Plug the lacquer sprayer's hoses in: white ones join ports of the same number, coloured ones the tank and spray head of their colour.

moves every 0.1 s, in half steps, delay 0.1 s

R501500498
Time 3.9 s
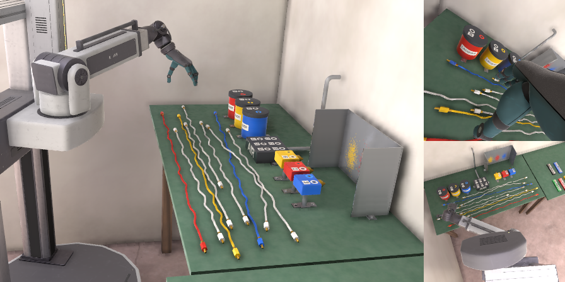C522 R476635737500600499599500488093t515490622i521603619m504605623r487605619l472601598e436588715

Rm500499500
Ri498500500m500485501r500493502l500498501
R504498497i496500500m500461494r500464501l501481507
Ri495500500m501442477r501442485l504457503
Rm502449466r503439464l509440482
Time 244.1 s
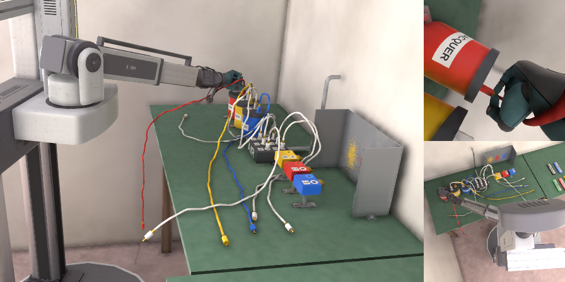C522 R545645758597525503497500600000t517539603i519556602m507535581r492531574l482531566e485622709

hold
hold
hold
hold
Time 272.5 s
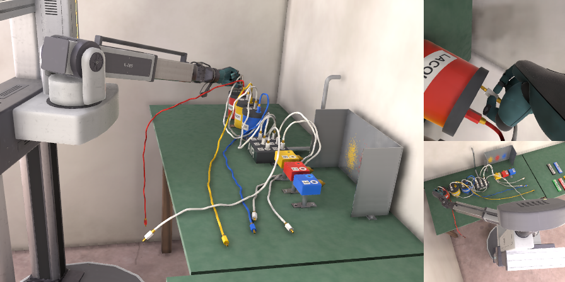C522 R542644769596524486514500599000t521536605i519556603m507532569r492529564l483531557e479622727

hold
hold
hold
hold
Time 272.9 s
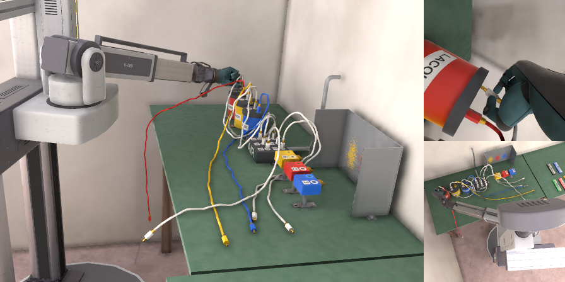C522 R542644769596524486514500599000t521536605i519556603m507532569r492529564l483531557e480622727

hold
Rt502517490
hold
hold
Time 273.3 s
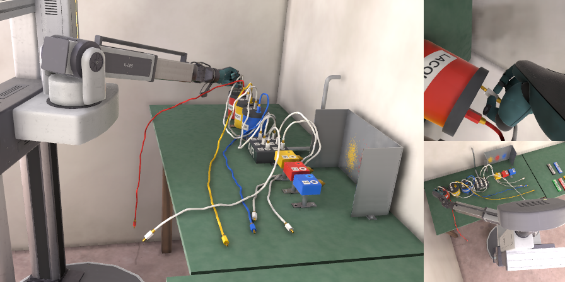C522 R542644769596524486514500599000t520536605i519556603m507532569r492529564l483531557e479622727

hold
hold
hold
hold
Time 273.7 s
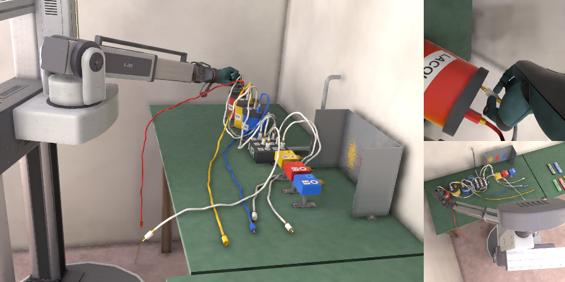C522 R542644769596524486514500599000t520536605i519556603m507532569r492529564l483531557e479622727

hold
hold
hold
hold
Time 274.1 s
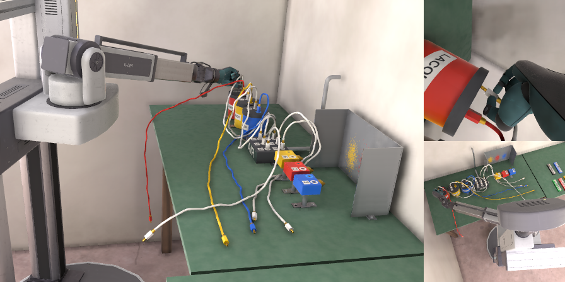C522 R542644769596524486514500599000t520536605i519556603m507532569r492529564l483531557e479622727

hold
hold
hold
hold
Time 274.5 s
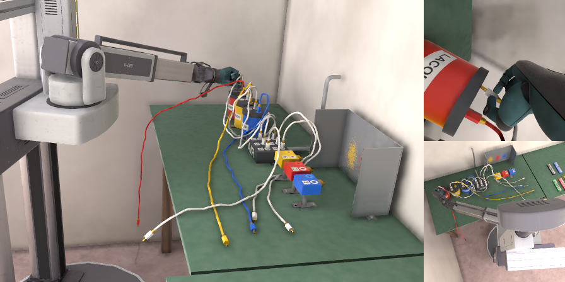C522 R542644769596524486514500599000t520536605i519556603m507532569r492529564l483531557e479622727

hold
Rt501517490i504485488
hold
hold
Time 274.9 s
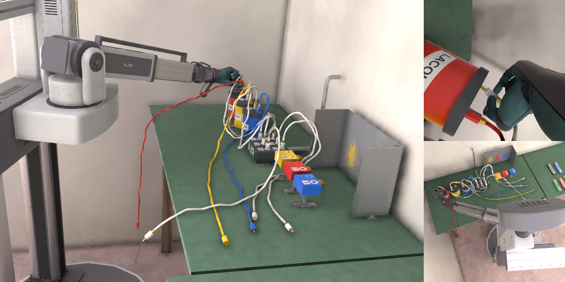C522 R542645769596524486514500599000t520536605i519556603m507532569r492529564l483531557e479622727

hold
hold
hold
hold
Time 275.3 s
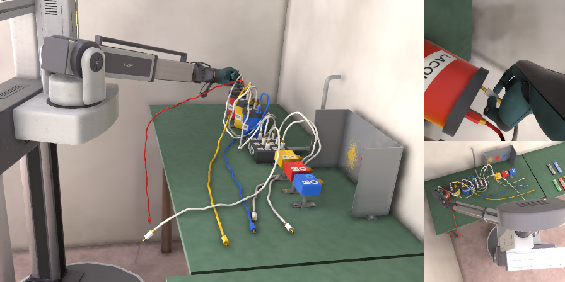C522 R542645769596524486514500599000t520536605i519556603m507532569r492529564l483531557e479622727

hold
hold
hold
hold
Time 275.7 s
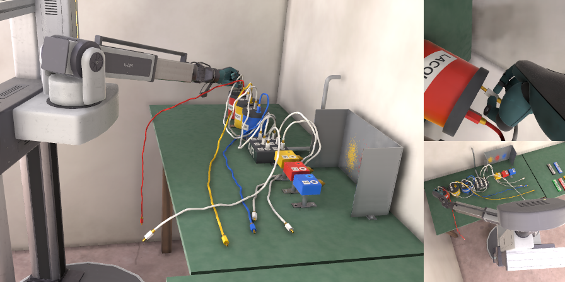C522 R542645769596524486514500599000t520536605i519556603m507532569r492529564l483531557e479622727

hold
hold
hold
hold
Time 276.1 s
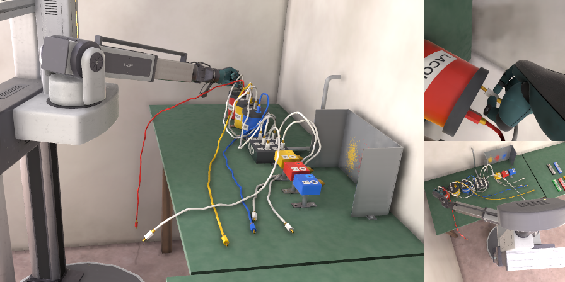C522 R542645769596524486514500599000t520536605i519556603m507532569r492529564l483531557e479622727

hold
hold
hold
hold
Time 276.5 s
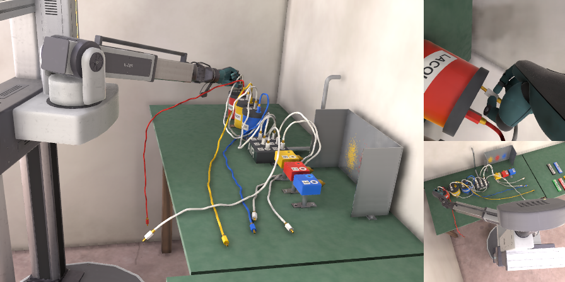C522 R542645769596524486514500599000t520536605i519556603m507532569r492529564l483531557e479622727

hold
hold
hold
hold
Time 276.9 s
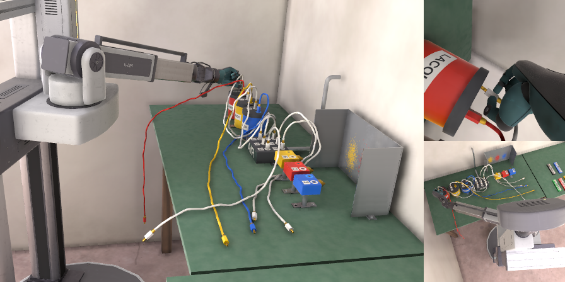C522 R542645769596524486514500599000t520536605i519556603m507532569r492529564l483531557e479622727

hold
hold
hold
hold
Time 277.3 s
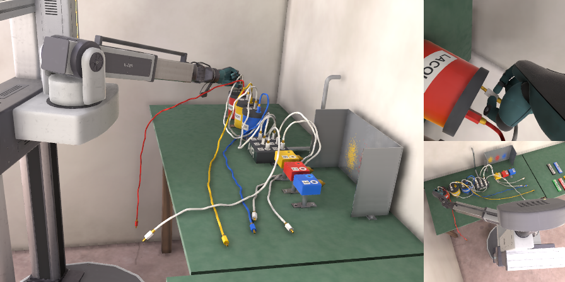C522 R542645769596524486514500599000t520536605i519556603m507532569r492529564l483531557e479622727

hold
hold
hold
hold
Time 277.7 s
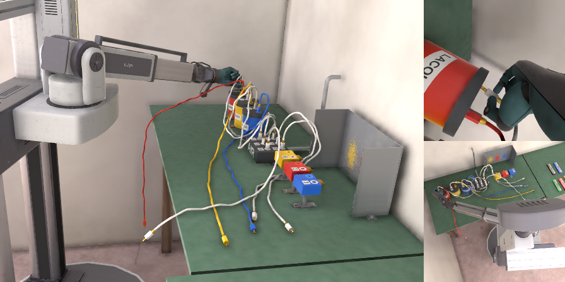C522 R542645769596524486514500599000t520536605i519556603m507532569r492529564l483531557e479622727

hold
hold
hold
hold
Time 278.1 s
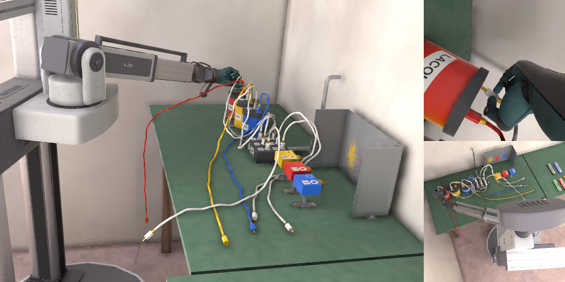C522 R542645769596524486514500599000t520536605i519556603m507532569r492529564l483531557e479622727

hold
hold
hold
hold
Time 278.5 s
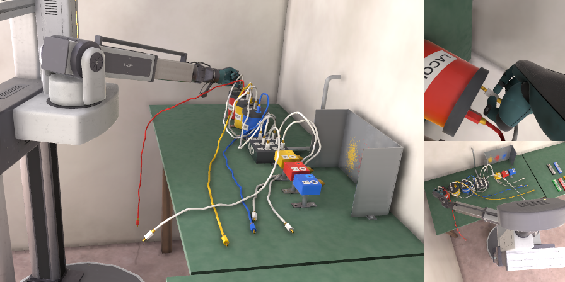C522 R542645769596524486514500599000t520536605i519556603m507532569r492529564l483531557e479622727

hold
R501494498
R501486498
R504476496t500515491i503486489l501500500
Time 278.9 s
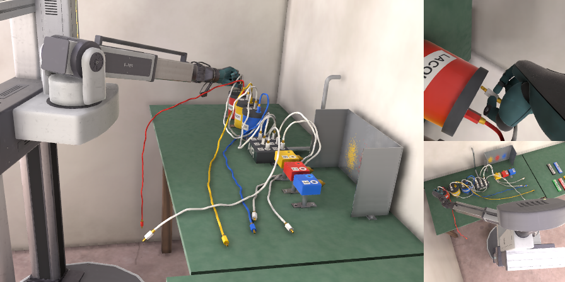C522 R542643769596524486514500599000t520536606i519556603m507532569r492529564l483531557e479621726

R509472491t500510495i503490493
R508482493t500508496i502491494
R504492496
hold
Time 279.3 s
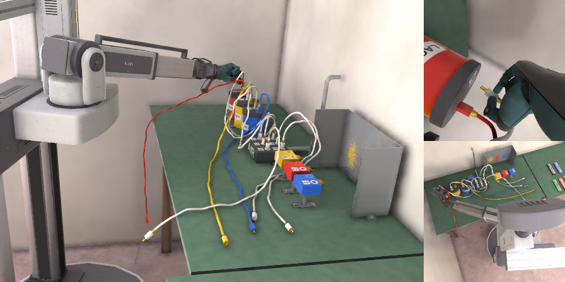C522 R543640768596524486514500599000t520536606i519556603m507532569r492529564l483531556e480618726

hold
hold
hold
hold
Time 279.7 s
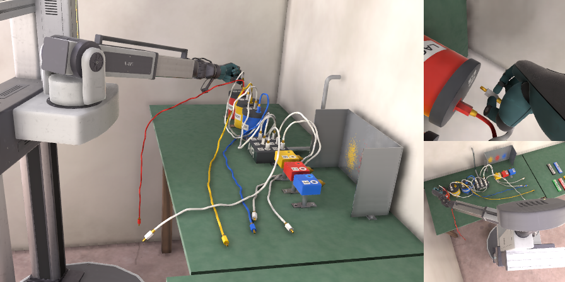C522 R543640768596524486514500599000t520535606i519556603m507532569r492529564l483531556e480618726

hold
hold
hold
hold
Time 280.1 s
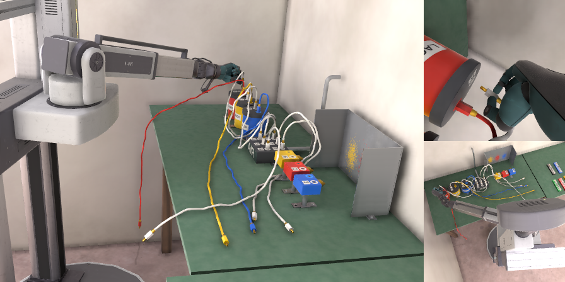C522 R543640768596524486514500599000t520535606i519556603m507532569r492529564l483531556e480618726

hold
hold
hold
hold
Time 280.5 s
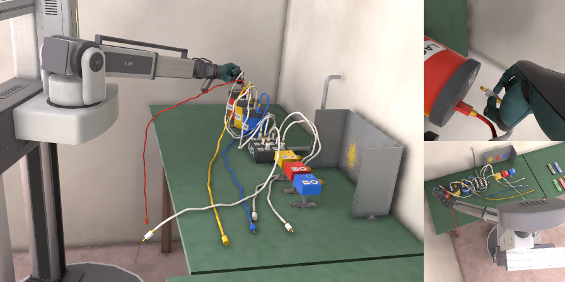C522 R543640768596524486514500599000t520535606i519556603m507532569r492529564l483531556e480618726

hold
hold
hold
hold
